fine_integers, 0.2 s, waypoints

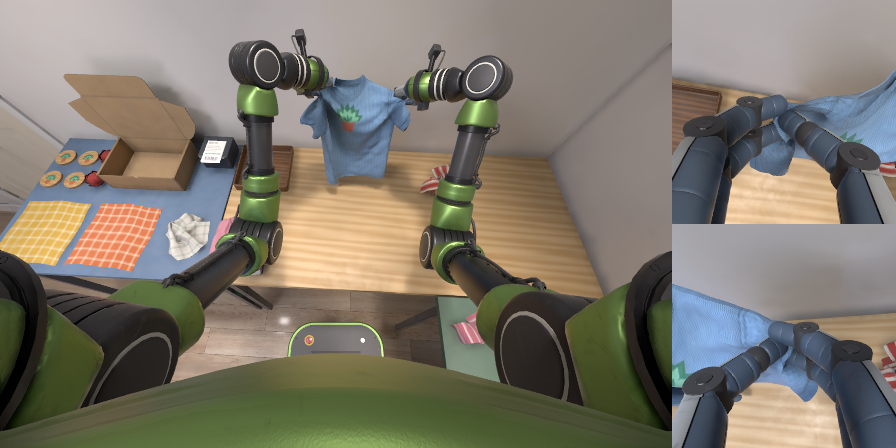R 711 -190 400, 70 11 -70, 2 -99 -14, 0, tips 0 -5 145, 12 -3 144, -12 6 147. L 710 50 428, 70 -10 -71, -1 -99 13, 0, tips 0 4 146, 12 -6 146, -12 -6 147. Base. Head 0 63. Camera 99 -1 852, 45 0 -89, 0 -100 0
71095,-19028,39968,-27805,575,-11426,0,0,-533,14490,1151,-253,14431,-1151,601,14725,70980,4961,42830,27942,561,11475,0,0,394,14593,1151,-611,14638,-1151,-587,14696,0,0,0,6,10990

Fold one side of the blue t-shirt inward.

73295,-19027,39968,-27789,582,-11478,0,0,2327,12577,1152,-1938,13336,-1151,-1965,13303,73180,4962,42830,27903,575,11531,0,0,-2755,12427,1152,1814,13298,-1151,1847,13317,-56,-5,-2,79,10989
